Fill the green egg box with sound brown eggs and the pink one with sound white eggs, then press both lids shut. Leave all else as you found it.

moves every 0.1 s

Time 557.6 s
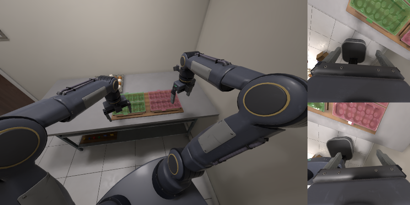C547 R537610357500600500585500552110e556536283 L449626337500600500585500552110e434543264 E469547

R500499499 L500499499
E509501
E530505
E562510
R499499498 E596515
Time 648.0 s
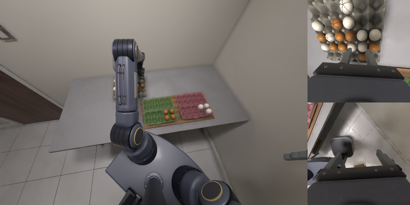C558 R631606250500600500583500444110e571532201 L455666411477597499597523501043e468563347 E535558

L466504542501490500500
L469508538500490500500
L478512527500492500500
L487514516501495500500
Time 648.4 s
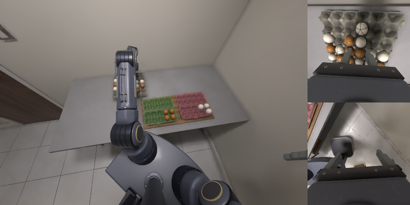C558 R631606250500600500583500444110e571532201 L443669426478597495596523514043e464581357 E535558

L496509506
L499503501
hold
hold
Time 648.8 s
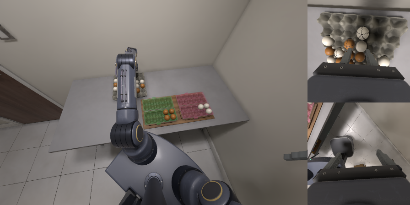C558 R631606250500600500583500444110e571532201 L442672428478597496596523516043e463584358 E535558

hold
hold
hold
L501498499
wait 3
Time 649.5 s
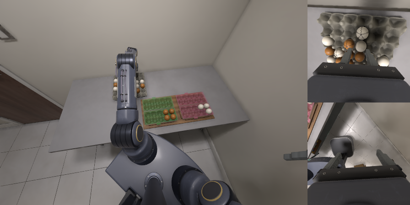C558 R631606250500600500583500444110e571532201 L442671428478597496596523516043e463584358 E535558

L500507498
L500515498
L500519498
L499517500
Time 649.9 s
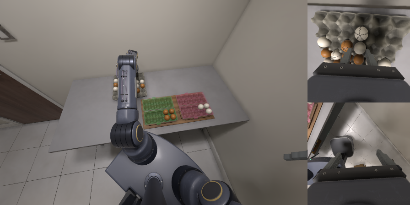C558 R631606250500600500583500444110e571532201 L442678428478597496596523516043e463587359 E535558

L499512499
L499507499
hold
hold
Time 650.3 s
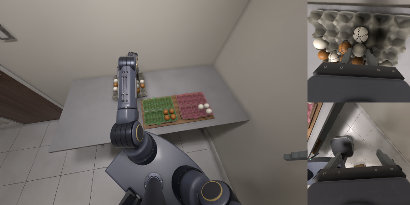C558 R631606250500600500583500444110e571532201 L442681428478597496596523516043e463589360 E535558

hold
L500499499500500500497
hold
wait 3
L500499499500500500497
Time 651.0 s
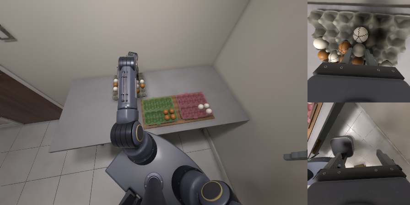C558 R631606250500600500583500444110e571532201 L442681428478597496596523516040e463589360 E535558

hold
L500499499500500500497
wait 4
L500496499
L499493499
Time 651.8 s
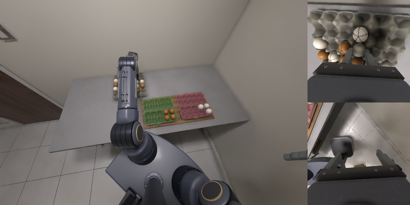C558 R631606250500600500583500444110e571532201 L442680428478597496596523516038e463589360 E535558

L500485499
L500477498
L503461497501501500500
L508451494501503500500
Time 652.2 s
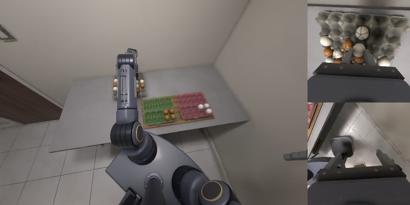C558 R631606250500600500583500444110e571532201 L442671427478597496596522516038e463583358 E535558

L522456487500505500500
L535469478499507500500
L545485472500508500500
L550493469500509500500
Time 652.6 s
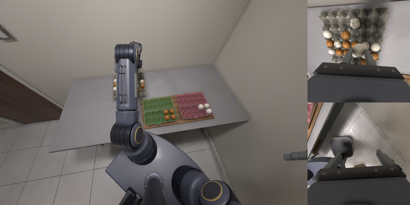C558 R631606250500600500583500444110e571532201 L455658420478597499597522507038e469567350 E535558

L552499468500508500500
L551500469500507500500
L550500470500507500500
L552500469499507500500
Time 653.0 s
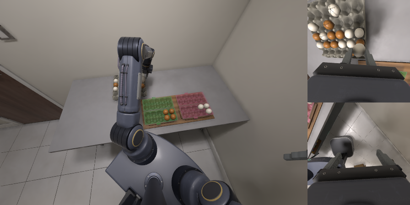C558 R631606250500600500583500444110e571532201 L476658408477597502597523496038e477558343 E535558

L552500468499507500500
L552500469500507500500
L551500469500507500500
L550500469500507500500
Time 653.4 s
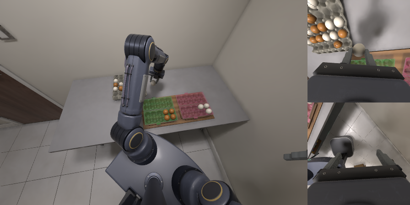C558 R631606250500600500583500444110e571532201 L498658396477597504596523486038e486553337 E535558

L551500469500507500500
L550500469500507500500
L550500469499507499500
L550501469499507499500
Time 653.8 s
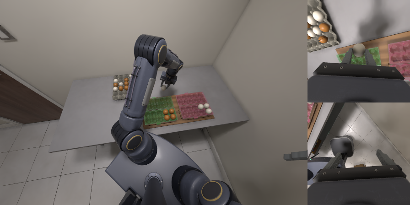C558 R631606250500600500583500444110e570532201 L519659384478597506594523476038e496552332 E535558

L551500470500507500500
L550500470500507500500
L550500469500507500500
L550500470500507499500
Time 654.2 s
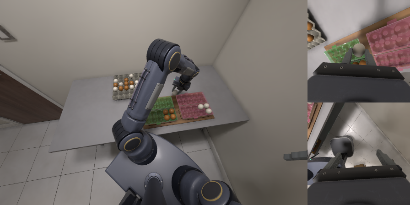C558 R631606250500600500583500444110e570532202 L541659371478597508591523467038e507553327 E535558

L550500470500507499500e525510490
L551500469500507499500e526512489
L549500470500507500500e528514488
L550500469500507500500
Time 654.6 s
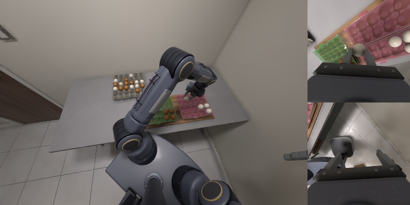C558 R630606250500600500583500444110e570532202 L563659359480597510588523458038e518558322 E535558

L550500469500507500500
L551501469500507499500
L548502471500508499500
L545505472500508499500
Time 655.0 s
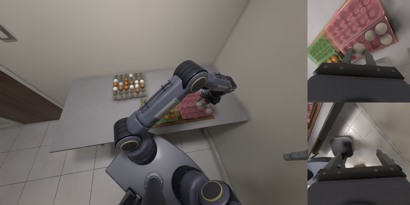C558 R630606250500600500583500444110e570532202 L584660347481597512583523449038e530566315 E535558

L532509480500506500500
L519511488500503500500
L508507495
L502502498500501499500
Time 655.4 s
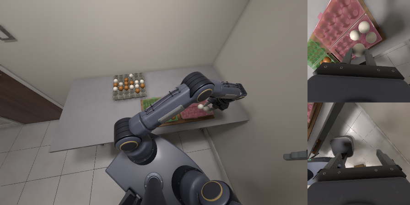C558 R630606250500600500583500444110e570532202 L594664341481597513580523444038e537574312 E535558

hold
hold
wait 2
L498499500
L497500501
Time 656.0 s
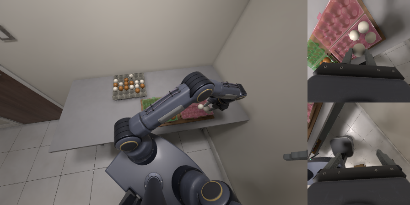C558 R630606250500600500583500444110e570532202 L594664341482597513579522444038e537574312 E535558

hold
L498499500
hold
hold
L499506500
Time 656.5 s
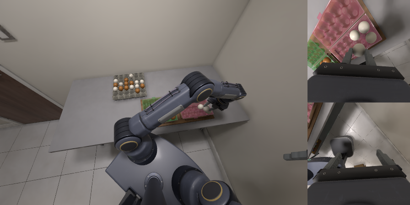C558 R630606250500600500583500444110e570532202 L594664341482597513579522444038e536573312 E535558

L499515500
L498525500
L498530500
L498528500
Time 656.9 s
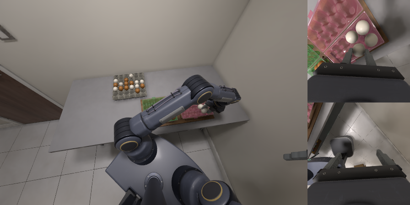C558 R630606250500600500583500444110e570532202 L594675342482597513579523444038e539578313 E535558

L499520500500500500506
L499510500
hold
hold
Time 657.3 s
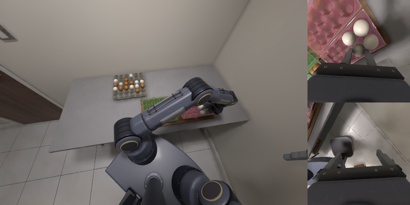C558 R630606250500600500583500444110e570532202 L594679342482597513579523444044e540582313 E535558

hold
hold
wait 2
L498489500
L496479501
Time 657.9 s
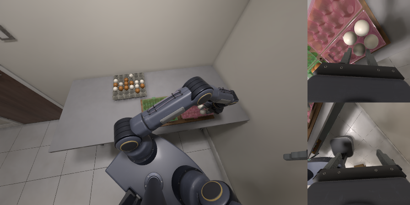C558 R630606250500600500583500444110e570532202 L593676342482597513580523444044e540581313 E535558

L485470505500499500500
L471469511500497499500
L457477518499494498500
L449490522499492498500
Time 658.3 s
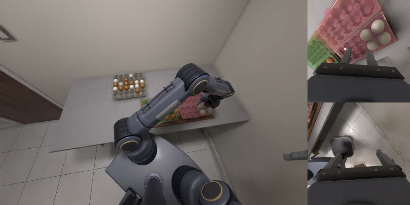C558 R630606250500600500583500444110e570532202 L581666347483598512583521448044e531568316 E535558

L446498523499492498500
L445499524500492498500
L444499524500493498500
L445499523499494499500
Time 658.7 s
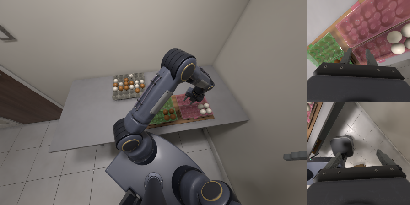C558 R630606250500600500583500444110e570532202 L558666357485598510589518457044e517557321 E535558

L445499523499494499500
L446499523499494498500
L445499523500494498500
L444499524500494499500
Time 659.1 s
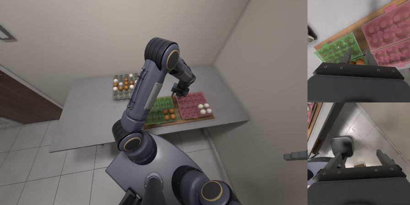C558 R631606250500600500583500444110e570532202 L536666366487599508592515465044e504552327 E535558

L446500523500494499500
L446500523499494498500
L445499524499494498500
L444499524500494499500
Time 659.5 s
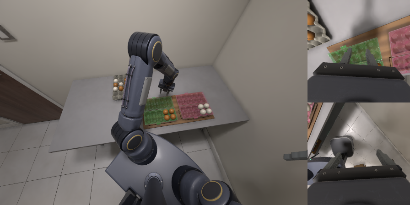C558 R631606250500600500583500444110e571532202 L513666376488599505595513473044e490549331 E535558

L445499524500494499500
L447499522500494498500
L447500523500494498500
L445500524500494498500
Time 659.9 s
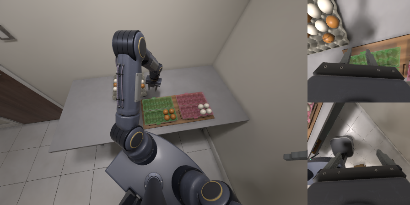C558 R631606250500600500583500444110e571532202 L491666385491599504598510481044e477549334 E535558

L446499523499494499500
L445499523499493499500
L447499523500494498500
L446500523500494498500
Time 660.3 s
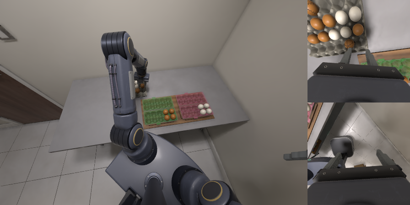C558 R631606250500600500583500444110e571532201 L468666395493600502599507490044e466552338 E535558

L445499523500494498500
L447500522500494499500
L446499523500494499500
L445499524500494499500
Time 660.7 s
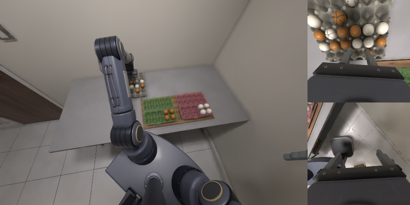C558 R631606250500600500583500444110e571532201 L446666404495600501600505499044e456558342 E535558

L447499523500494498500
L446500523500494498500
L445500523500494498500
L445500523500494499500
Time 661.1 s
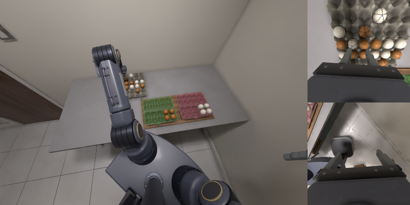C558 R631606250500600500583500444110e571532201 L424666414498600500600502507044e446568347 E535558

L447503523500493499500
L452507521500492498500
L465513515500494498500
L481515508501497499500
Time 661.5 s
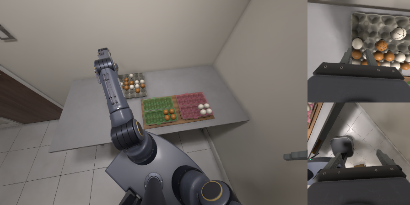C558 R631606250500600500583500444110e571532201 L407671421501600499599500516044e438587352 E535558

L493510503
hold
hold
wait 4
L501498499
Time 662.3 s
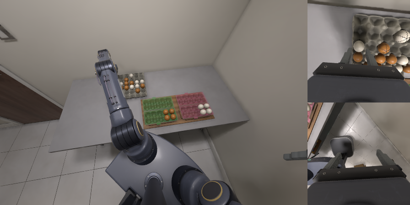C558 R631606250500600500583500444110e571532201 L406672421500600500599500516044e436591353 E535558

hold
hold
hold
L500507499
L501514499
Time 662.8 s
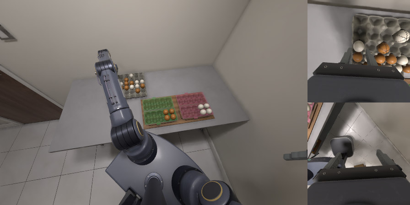C558 R631606250500600500583500444110e571532201 L406673422500600500599500516044e436591353 E535558

L501519498500499500500
L500517499
L499512499
L500507499
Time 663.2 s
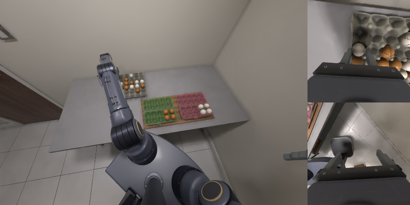C558 R631606250500600500583500444110e571532201 L406681421500600500598500517044e436595354 E535558

hold
hold
hold
L500499499500500501497
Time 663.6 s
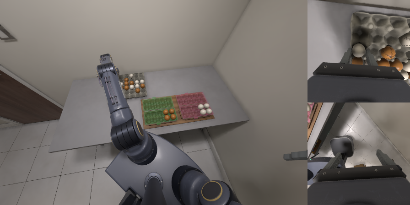C558 R631606250500600500583500444110e571532201 L406681421500600500598500517044e436595354 E535558

hold
hold
hold
L500499499500500500497
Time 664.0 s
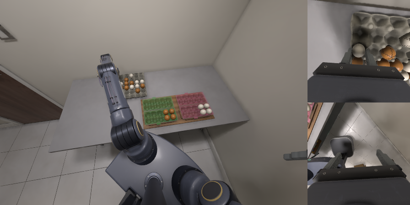C558 R631606250500600500583500444110e571532201 L406681422499600500598501517039e436595355 E535558

hold
hold
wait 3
L500496499
L500493499
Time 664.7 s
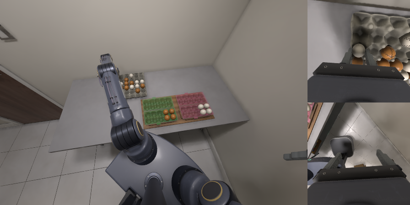C558 R631606250500600500583500444110e571532201 L406681422499600500598501517039e436595355 E535558

L500485498
L501476498
L503460498501501500500
L509451496500503499500
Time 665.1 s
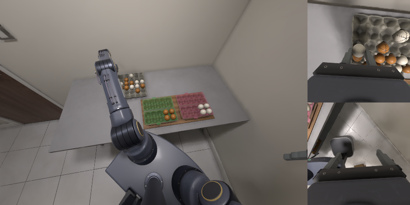C558 R631606250500600500583500444110e571532201 L407669421499600500599501516039e437589353 E535558

L524455489500506500500
L540469482500507500500
L551484477500508500500
L554494476500508500500
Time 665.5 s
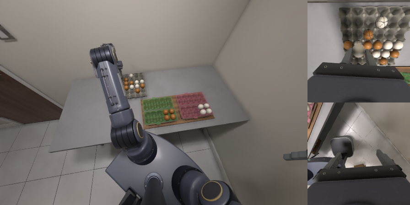C558 R631606250500600500583500444110e571532201 L423659414500600500600500506039e444570347 E535558

L556499475500508500500
L554499476500507499500
L556499475499507499500
L554500476499506500500
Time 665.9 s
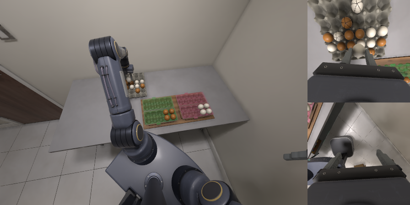C558 R631606250500600500583500444110e571532201 L446659405500600500600500496039e452558341 E535558

L556500476500506500500e515484488
L554500476500506500500
L555499475500507499500
L553499476500507499500
